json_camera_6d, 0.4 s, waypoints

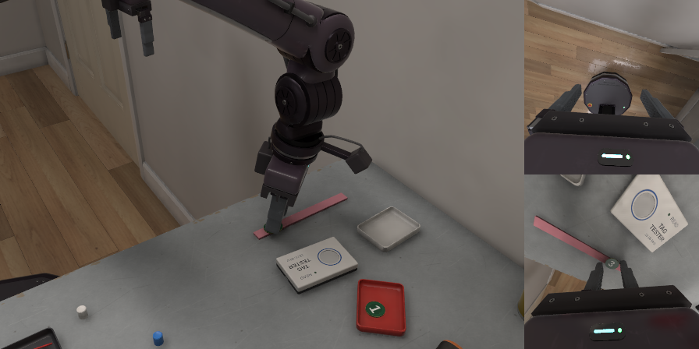R 22 61 831, -17 76 63, -28 57 -77, 31. L -270 -278 1169, 0 80 60, 69 43 -58, 110. Camera 575, 0 -80 -60
{"right": {"position": [0.022, 0.061, 0.831], "rotation": [0.944, 0.307, -0.120, -0.284, 0.572, -0.770], "gripper": 0.031}, "left": {"position": [-0.270, -0.278, 1.169], "rotation": [0.722, -0.416, 0.553, 0.692, 0.432, -0.578], "gripper": 0.110}}

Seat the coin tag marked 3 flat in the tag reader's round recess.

{"right": {"position": [0.023, 0.073, 0.839], "rotation": [0.949, 0.295, -0.115, -0.273, 0.578, -0.769], "gripper": 0.031}, "left": {"position": [-0.270, -0.278, 1.169], "rotation": [0.722, -0.416, 0.553, 0.692, 0.431, -0.579], "gripper": 0.110}}
